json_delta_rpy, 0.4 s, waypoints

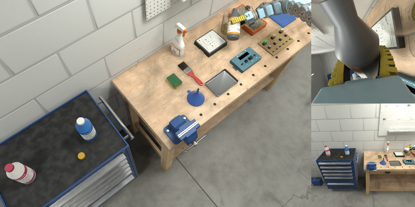R 623 -412 107, 83 37 -41, -27 -38 -88, 73. Base. Camera 842 905 1396, 10 -44 -89, -98 -22 -1

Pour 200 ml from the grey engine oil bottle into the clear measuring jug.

{"arm": {"position": {"x": -1.8, "y": -2.7, "z": 9.0}, "rotation": {"roll": -15.4, "pitch": -5.9, "yaw": 7.6}, "grip": 0.69}, "base": {"forward": 0.1, "left": 0.2, "turn_left": 0.0}}
